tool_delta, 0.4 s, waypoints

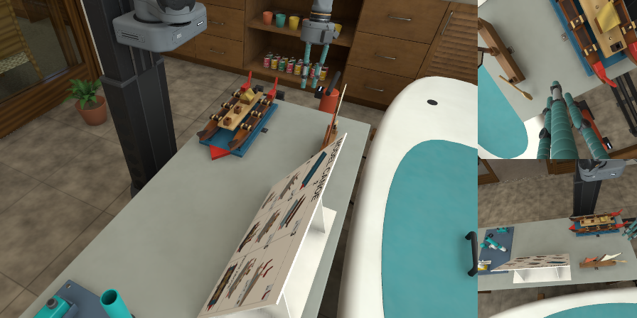R 251 534 968, -6 97 -23, -97 -1 22, 32. Base. Camera 685, 2 68 73, 100 -2 0

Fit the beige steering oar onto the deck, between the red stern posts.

R605391560497520523500 B500500500
